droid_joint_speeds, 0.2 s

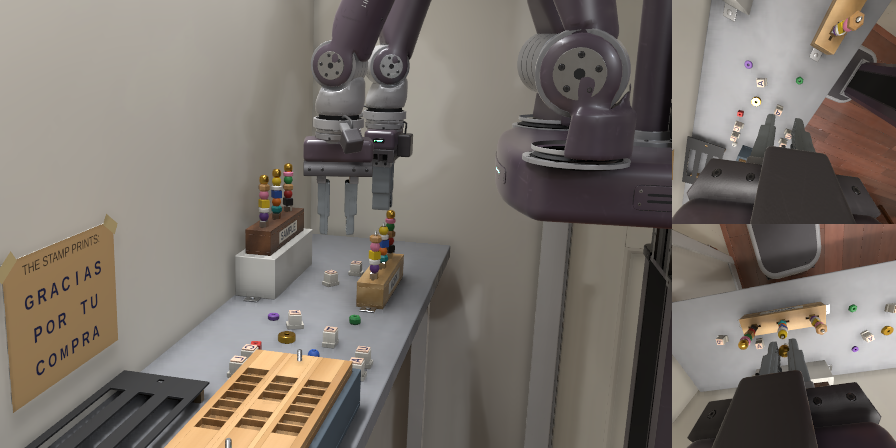R joints -21 12 36 114 0 19 -156, 333 -86 158, -1 0 -100, 6 100 0, 15. L joints -11 11 39 105 1 24 -69, 373 126 164, 0 -1 -100, -98 -19 0, 26. Torso joints 766. Base. Camera 183 1201 424, 17 -96 -23, -98 -18 2

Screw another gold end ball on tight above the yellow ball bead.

[0.02, -0.01, 0.00, 0.01, 0.00, 0.00, -0.02, 0.89, 0.00, 0.00, 0.00, 0.00, 0.00, 0.00, 0.00, 0.73, 0.000, 0.000, 0.000, 0.00]
